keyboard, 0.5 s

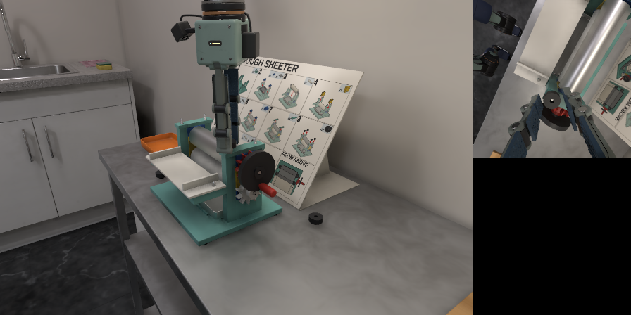R -18 187 524, 1 100 -1, 25 0 97, 36. Base. Camera 1171, -1 40 92, 100 2 0

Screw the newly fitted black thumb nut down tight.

> s1 q60
